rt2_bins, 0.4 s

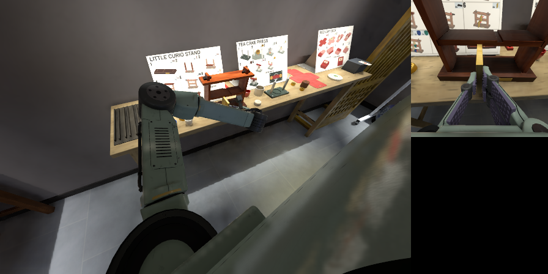R 654 -472 862, 88 -21 -43, -24 -97 0, 9. Base. Camera 221 -43 1328, 54 -36 -76, -55 -83 0

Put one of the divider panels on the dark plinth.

0 134 127 128 129 127 128 254 128 128 128
